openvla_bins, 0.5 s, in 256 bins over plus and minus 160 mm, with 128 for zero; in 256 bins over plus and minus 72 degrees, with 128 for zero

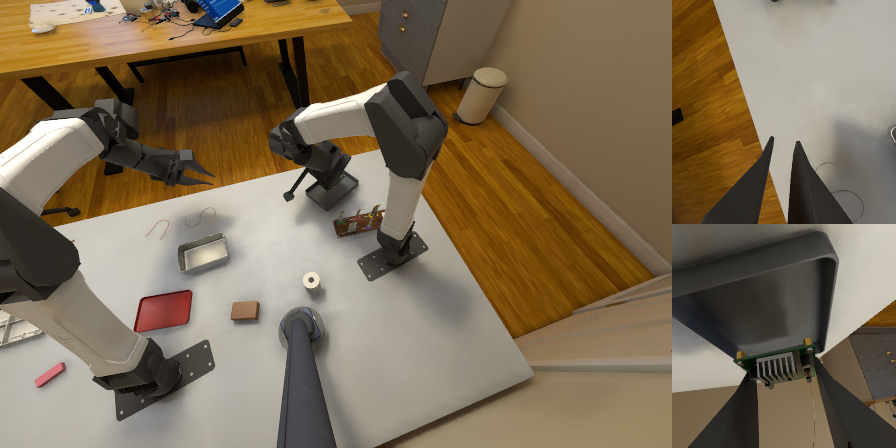R -20 -136 739, 43 -5 90, -71 -63 31, 49. L -322 -114 625, 43 15 89, -23 97 -5, 18. Camera 629, 0 -51 -86

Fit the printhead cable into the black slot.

129 141 148 128 128 130 132 128 128 128 128 128 128 61
